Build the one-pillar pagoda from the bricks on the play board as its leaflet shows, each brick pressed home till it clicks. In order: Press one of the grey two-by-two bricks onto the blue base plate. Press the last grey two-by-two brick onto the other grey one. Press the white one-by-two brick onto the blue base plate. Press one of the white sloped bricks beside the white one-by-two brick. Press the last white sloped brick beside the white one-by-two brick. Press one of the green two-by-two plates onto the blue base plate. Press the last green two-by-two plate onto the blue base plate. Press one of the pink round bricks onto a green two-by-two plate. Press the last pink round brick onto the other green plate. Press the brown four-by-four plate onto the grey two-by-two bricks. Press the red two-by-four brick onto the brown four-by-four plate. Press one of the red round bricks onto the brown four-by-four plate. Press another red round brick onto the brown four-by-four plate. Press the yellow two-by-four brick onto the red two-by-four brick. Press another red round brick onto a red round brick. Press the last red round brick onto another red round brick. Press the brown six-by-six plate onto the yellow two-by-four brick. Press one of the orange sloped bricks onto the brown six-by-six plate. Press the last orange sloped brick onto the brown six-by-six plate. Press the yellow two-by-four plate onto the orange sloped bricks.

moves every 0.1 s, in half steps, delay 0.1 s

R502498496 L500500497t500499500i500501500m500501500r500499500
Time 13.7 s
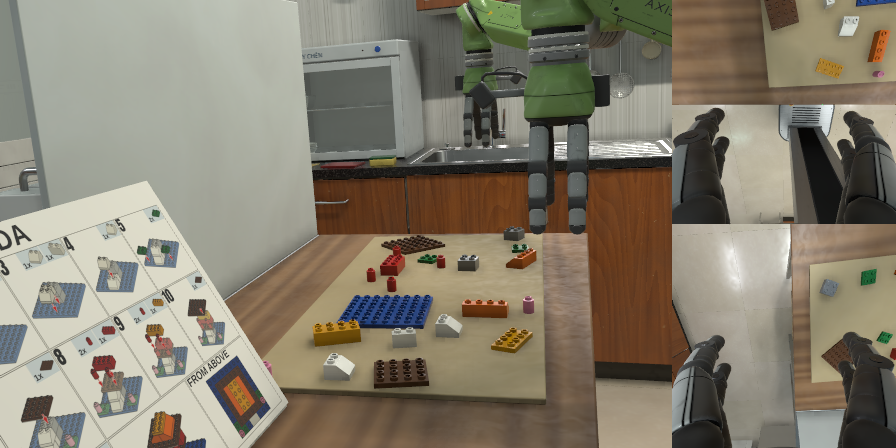C512 R577534643500600500467500406126t518426647i518574647m482574647r482426647e614480575 L558534438500600500533500594126t518574647i518426647m482426647r482574647e625497411

R504500489500496500500t500506500i500494500m500494500r500506500 L492502499t500494500i500506500m500506500r500494500
R508504478500488500500t500512500i500489500m500489500r500511500 L477506500500498500500t500488500i500512500m500512500r500488500
R515522458500472500500t500511500i500489500m500489500r500511500 L450524504500496500500t500489500i500511500m500511500r500489500
R523544434500454500500t500509499i500490499m500490499r500510499 L419548507500494500500t500491500i500511500m500511500r500489500
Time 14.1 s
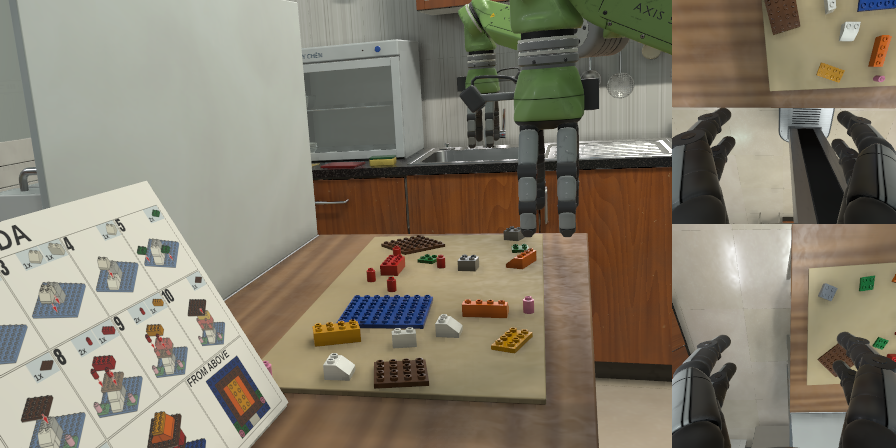C512 R579536638500600500477500403110t518437647i518563647m482563647r482437647e615488572 L552536438501600499532500595109t518563647i518437647m482437647r482563647e620499413

R529566410500438500500t500506500i500489500m500489500r500511500 L392566508501494502500t500494500i500511500m500511500r500489500
R535582389500424500500t500505500i500489500m500489500r500511500 L376580507502492503500t500495500i500511500m500511500r500489500
R541586380499416498500t500505500i500488500m500488500r500512500 L380584505502492503500t500495500i500511500m500511500r500489500
R542582379499414498500t500507500i500489500m500489500r500511500 L393580499501494504500t500493500i500511500m500511500r500489500
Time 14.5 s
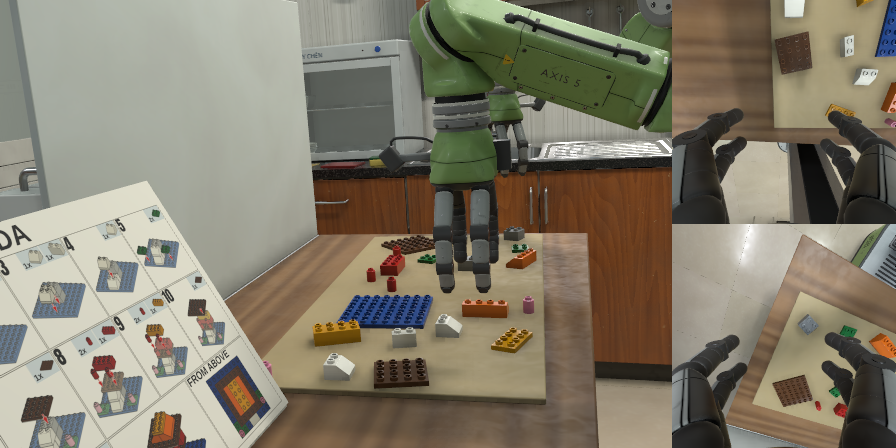C512 R587555613499600501538501408086t518446647i518548647m482548647r482452647e624513552 L524556440502600500526500596086t518554647i518452647m482452647r482548647e598508420

R540572388499420498500t500508500i500496500m500496500r500504500 L416570497t500492500i500511500m500511500r500489500
R536562403499432498500t500508500i500496500m500496500r500504500e525534450 L439558494502498506500t500492500i500511500m500511500r500488500e456498506
R526546429499448498500t500508500r500503500e530532441 L461542495t500491500i500510500m500510500r500490500e471494502
R517532454500466500500t500504500i500487499m500487499r500513499 L478530497501498504500t500491500i500505500m500505500r500495500
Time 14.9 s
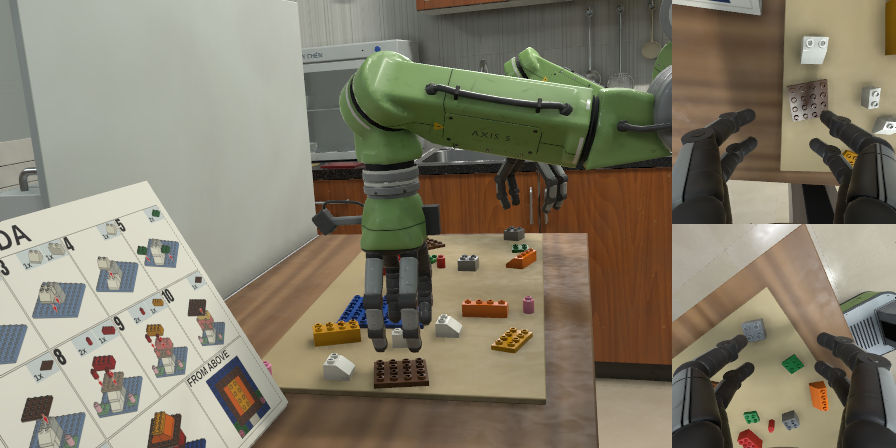C512 R592566596500600501573501432072t518455647i518543647m482543647r482457647e634525534 L512566440501600500525500597065t518545647i518463647m482463647r482536647e586509422

R512518476497482500500t500499500i500499500m500499500r500501500 L490518497t500491500i500504500m500504500r500497500
R504506492t500501500i500499500m500499500r500500499 Lt500499499i500503499m500503499r500497499
R500502497500500500500t500502500i500505500m500505500r500495500 Lt500492499i500515497m500515497r500485497
Lt500497500i500501500m500501500r500499500
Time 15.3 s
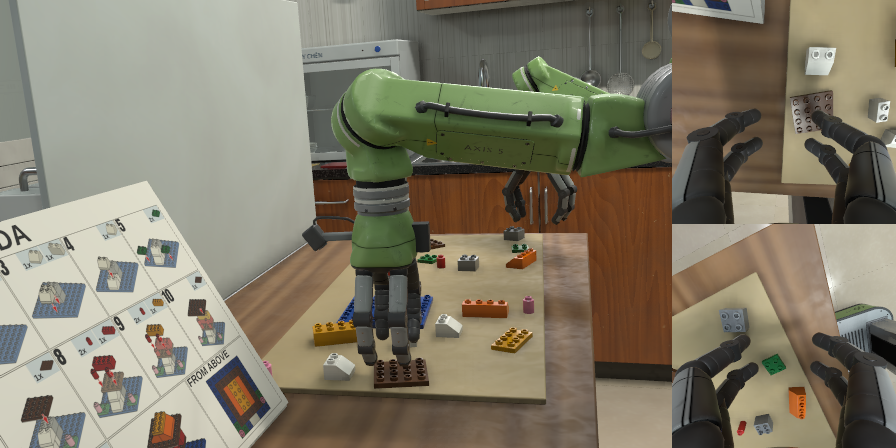C512 R594569593500600500579500438067t518457647i518540647m482540647r482460646e635526531 L511569440500600500525500597050t518537646i518470646m482470646r482530646e586510422

Ri500502500m500502500 L502498499t500494499i500505499m500505499r500496499
Lt500499500i500493501m500493501r500507501
hold
R502498499
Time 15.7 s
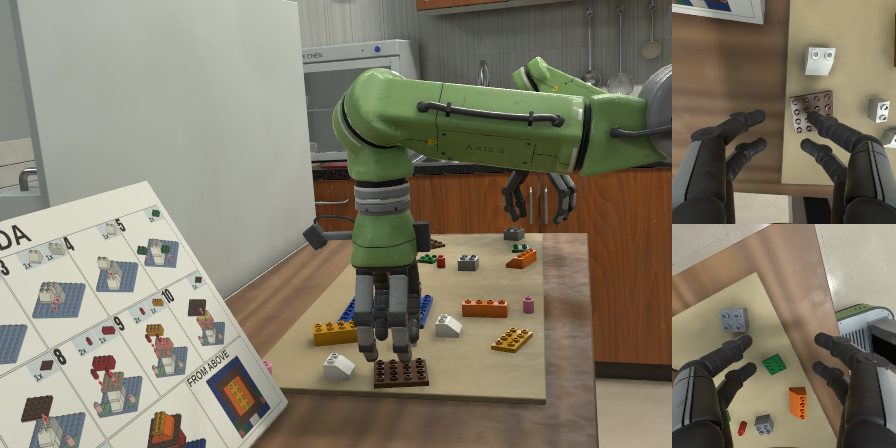C512 R594569593500600500578500438068t518458647i518542647m482542647r482458646e635526531 L511569440500600500525500597047t518533646i518469646m482469646r482531646e586510422

R503496498
L502498496
hold
hold
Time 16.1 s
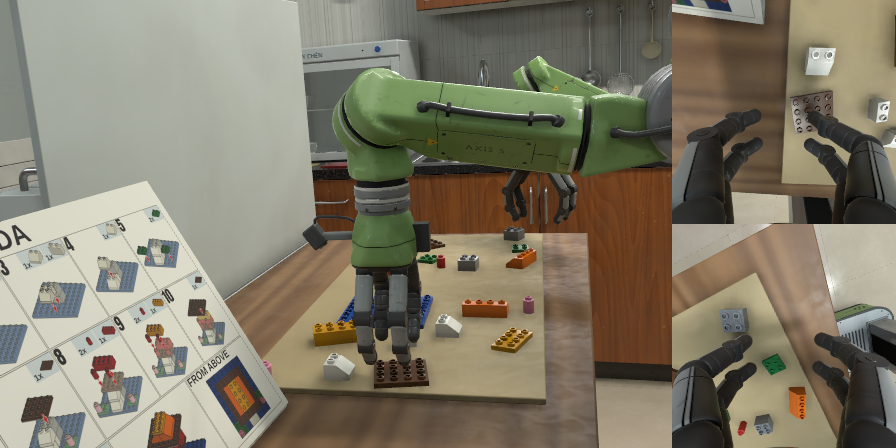C512 R594569593500600500578500438068t518458647i518542647m482542647r482458646e635526531 L511569439500600500525500597049t518533646i518467646m482467646r482533646e586510422

L502500499
B504498500
B515492500
B526485500
B533481500
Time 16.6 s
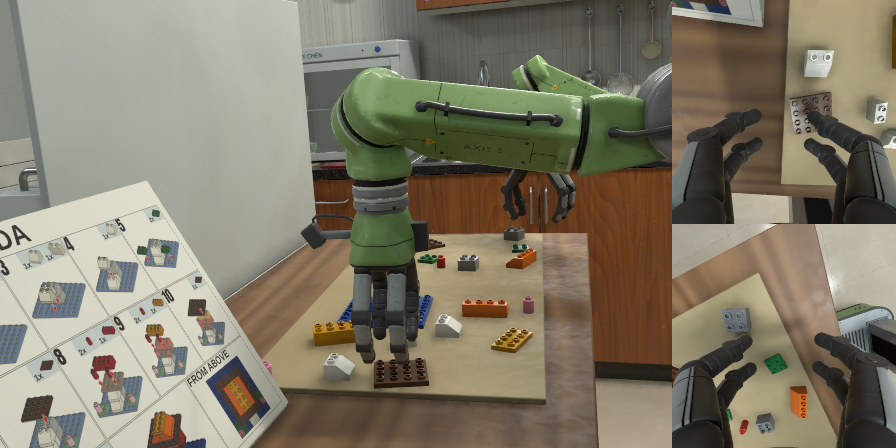C512 R590567597499600501578501438068t518458647i518542647m482542647r482458646e631526536 L507568443499600501525500597049t518533646i518467646m482467646r482533646e581510427

B532482500
B524487500
B511494500
hold
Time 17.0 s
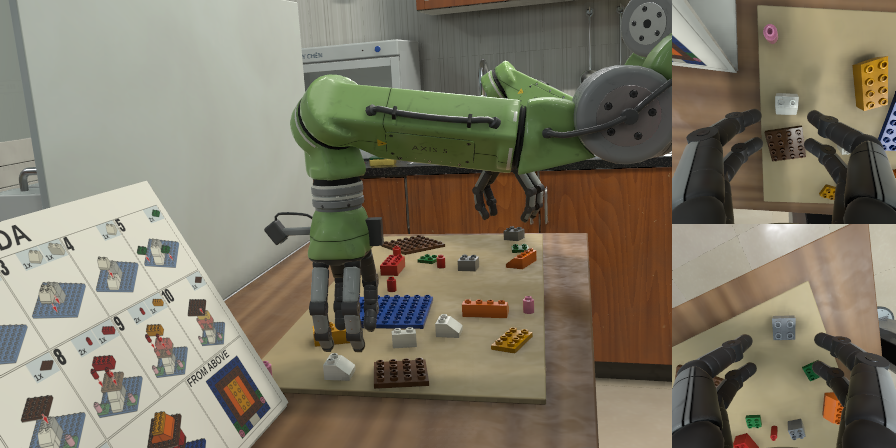C512 R580570609501600499578499438068t518458647i518542647m482542647r482458646e623526545 L497570455501600499525501597049t518533646i518467646m482467646r482533646e574510436

hold
hold
hold
hold
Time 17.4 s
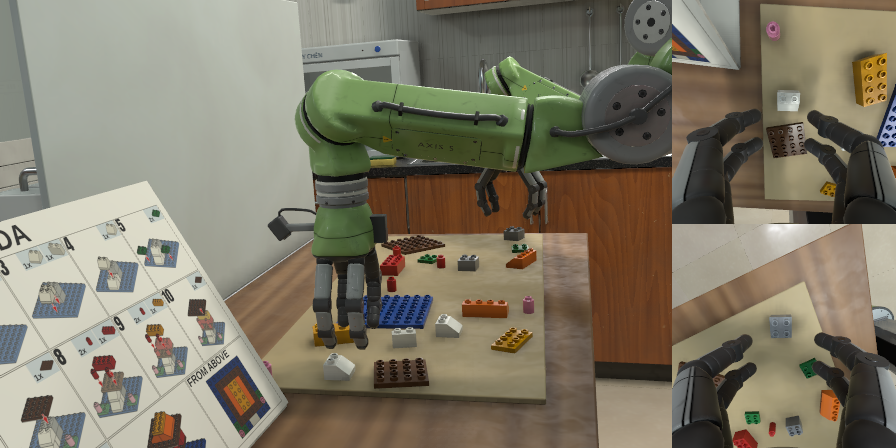C512 R583568605499600501578501438068t518458647i518542647m482542647r482458646e623526544 L500568452500600500524500597049t518533646i518467646m482467646r482533646e574510435

hold
hold
hold
hold
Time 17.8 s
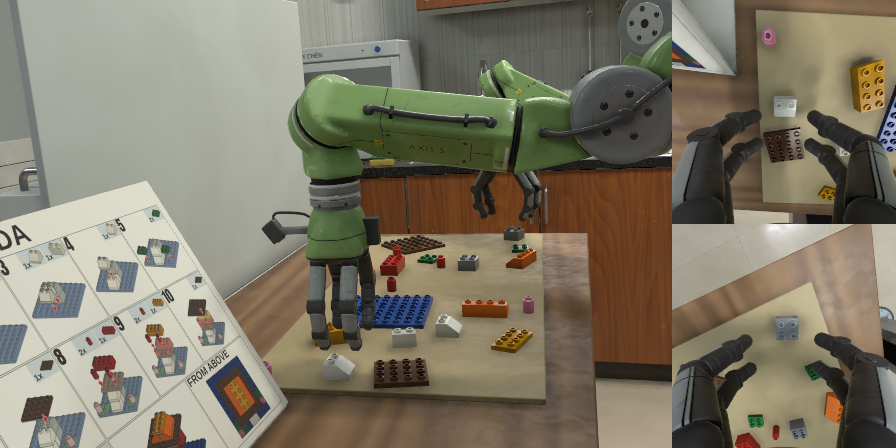C512 R581569607500600500578500438068t518458647i518542647m482542647r482458646e623526545 L498569454500600500525500597049t518533646i518467646m482467646r482533646e574510435

R505510494
R505528496
R505534496
R503530498
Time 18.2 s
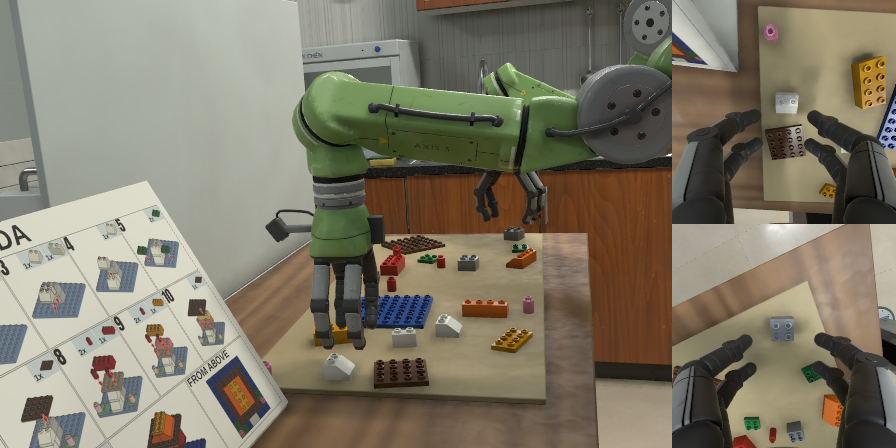C512 R583572606500600500578500438068t518458647i518542647m482542647r482458646e624527543 L499569453500600500525500597049t518533646i518467646m482467646r482533646e574510435

R503522498
R503514498
R503508498
R502506499
